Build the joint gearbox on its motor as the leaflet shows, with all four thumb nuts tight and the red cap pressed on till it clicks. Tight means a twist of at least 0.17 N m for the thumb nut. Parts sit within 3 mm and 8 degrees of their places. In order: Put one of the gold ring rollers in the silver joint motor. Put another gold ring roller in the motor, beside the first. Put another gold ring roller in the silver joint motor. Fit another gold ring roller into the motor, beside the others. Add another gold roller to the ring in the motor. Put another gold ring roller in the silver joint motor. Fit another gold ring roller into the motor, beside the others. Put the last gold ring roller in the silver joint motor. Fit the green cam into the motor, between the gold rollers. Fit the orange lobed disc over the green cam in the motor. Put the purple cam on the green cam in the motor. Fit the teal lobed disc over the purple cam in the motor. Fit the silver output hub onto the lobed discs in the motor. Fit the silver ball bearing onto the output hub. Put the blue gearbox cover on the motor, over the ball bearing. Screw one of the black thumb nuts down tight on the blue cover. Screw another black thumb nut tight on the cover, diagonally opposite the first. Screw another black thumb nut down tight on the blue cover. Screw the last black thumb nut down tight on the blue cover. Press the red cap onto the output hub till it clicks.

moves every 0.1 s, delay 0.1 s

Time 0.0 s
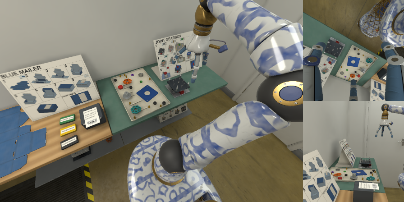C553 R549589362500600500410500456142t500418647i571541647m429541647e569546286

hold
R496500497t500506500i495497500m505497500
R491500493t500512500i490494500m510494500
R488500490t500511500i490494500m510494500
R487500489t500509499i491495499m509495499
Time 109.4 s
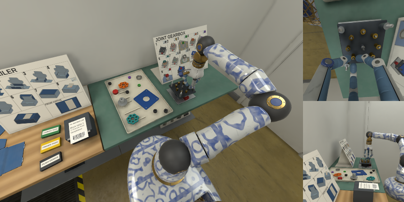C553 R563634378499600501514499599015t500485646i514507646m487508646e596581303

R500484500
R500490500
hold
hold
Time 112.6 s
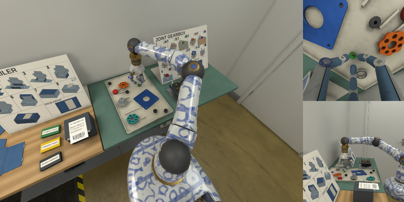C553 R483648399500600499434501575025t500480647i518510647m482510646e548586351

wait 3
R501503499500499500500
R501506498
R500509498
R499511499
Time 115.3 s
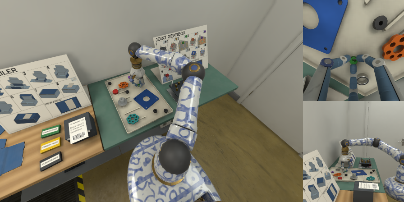C553 R483653399500600499433500574018t500483646i515509647m484509646e549588351

R500493500
R501491500
R502487499
R504480498500501500500
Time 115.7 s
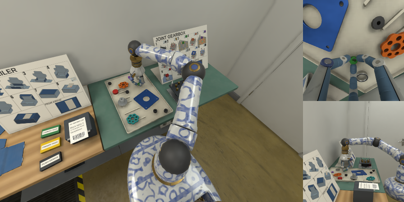C553 R484650399500600499433500574018t500483646i515509647m484509646e549587351

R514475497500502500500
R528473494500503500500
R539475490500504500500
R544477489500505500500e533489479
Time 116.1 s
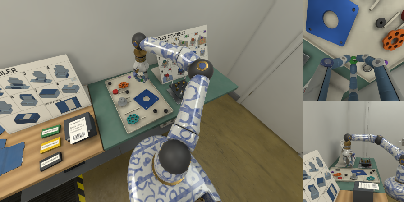C553 R495638396500600500436500577018t500483646i515509647m484509646e558580344

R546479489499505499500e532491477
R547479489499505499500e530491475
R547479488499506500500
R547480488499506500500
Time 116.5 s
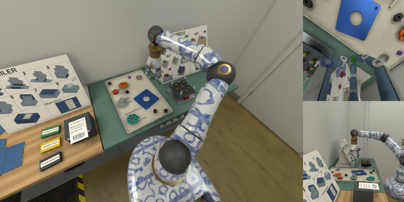C553 R515628391500600500443500582015t500485646i513507646m486508645e571576333

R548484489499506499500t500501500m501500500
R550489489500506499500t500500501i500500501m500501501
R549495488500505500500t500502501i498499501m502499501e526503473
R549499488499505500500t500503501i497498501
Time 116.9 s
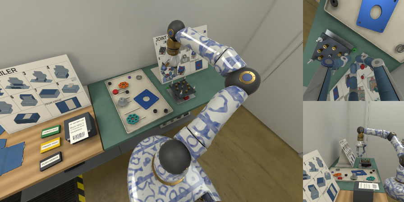C553 R536623386499600501450499587013t500485646i512507646m487508646e583575320

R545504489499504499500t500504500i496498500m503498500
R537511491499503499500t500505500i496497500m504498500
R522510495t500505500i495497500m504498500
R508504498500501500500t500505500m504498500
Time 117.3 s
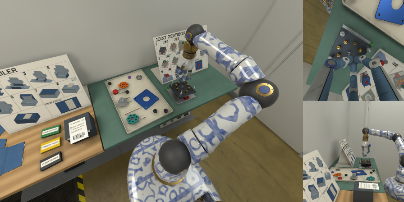C553 R552626382499600500454500589003t500491647i508504647m491506646e590577312

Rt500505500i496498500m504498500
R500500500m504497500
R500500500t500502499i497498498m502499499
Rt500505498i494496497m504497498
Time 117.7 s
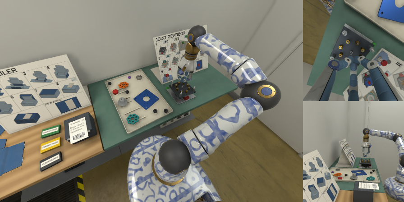C553 R552626382499600500455500589000t500493648i506504648m493505647e590577311

hold
Rt500505498i494496497m504497498
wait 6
Rt500504498
Ri495497497
hold
hold
R496498502500502500500t500503498
R491497505501505500500t500500498i498499498m502499498
R483495509501513499500t500494499i504502499m497501499
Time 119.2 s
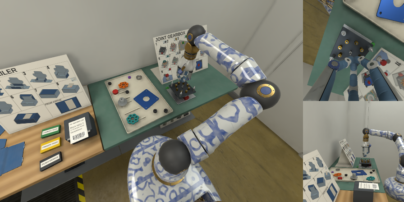C553 R550626383499600500458499591000t500493647i506504648m493504647e589576312

R475494513502521499500t500490499i508505499m494503499
R469497516502528498500m494503500e478486518
R469499516502531498500e476488520
R473503515502529498500i503501500
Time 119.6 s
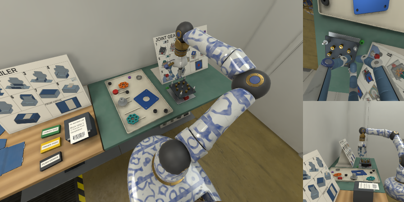C553 R538625389503600502496498600016t500483646i513509647m487507646e580570320

R478506511502524498500m499501500
R486507507502516499500t500501500i500499500
R494507503501508500500
R498505501500504500500
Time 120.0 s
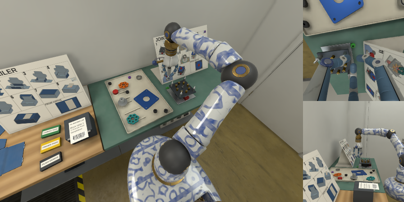C553 R532628393506600502522496598017t500484646i514508647m486508646e574568324

R499502500500501500500
R500500500
hold
hold
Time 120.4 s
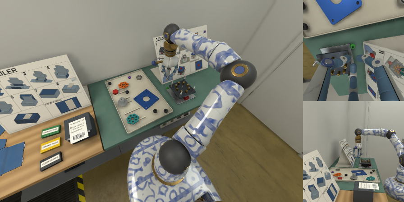C553 R532628393506600502523496597016t500484646i514508647m486508646e574568324

hold
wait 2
R500501501495502498500
R500503502490503497500
R499504502488504496500
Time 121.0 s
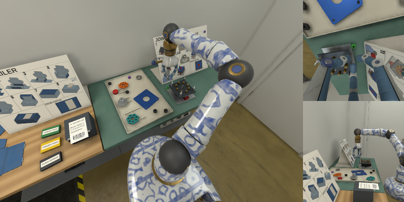C553 R532629393508600495525503597016t500484646i514508647m486508646e571569328

R501504501489504496500
R500503501494502498500
R500504501
R500511500
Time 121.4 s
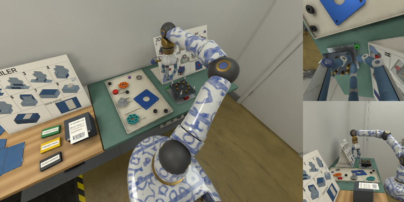C553 R532630393511598484529512595016t500484646i514508647m486508646e566571333

R500519500
R501523500
R500524499500500500500
R500523500e505512504
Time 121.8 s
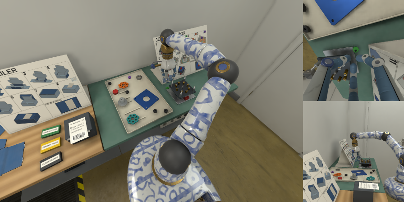C553 R532639393512598484529512595016t500484646i514508647m486508646e568573334

R500522500e505512504
R500519500
R500516500
R500512500
